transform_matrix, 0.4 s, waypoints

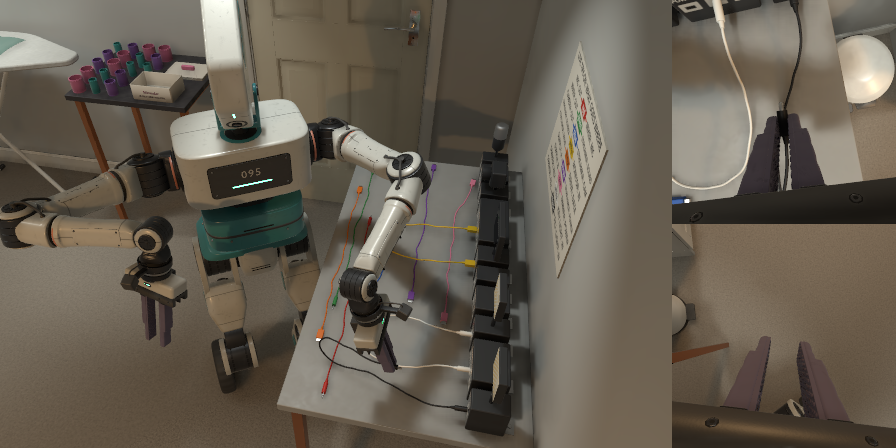R 409 -287 171, 21 -21 -96, -71 -71 0, 30. L 598 192 99, 16 24 -96, 83 -56 0, 11. Base. Camera 1218 -119 1159, -70 22 -68, 31 95 -2
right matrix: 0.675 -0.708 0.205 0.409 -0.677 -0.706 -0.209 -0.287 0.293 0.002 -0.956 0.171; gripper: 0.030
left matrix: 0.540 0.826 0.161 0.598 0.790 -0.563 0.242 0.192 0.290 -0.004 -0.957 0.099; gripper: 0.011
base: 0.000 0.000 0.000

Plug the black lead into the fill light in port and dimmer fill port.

right matrix: 0.675 -0.709 0.205 0.409 -0.677 -0.706 -0.210 -0.287 0.293 0.003 -0.956 0.172
left matrix: 0.509 0.847 0.152 0.625 0.810 -0.531 0.249 0.276 0.292 -0.004 -0.956 0.082; gripper: 0.000
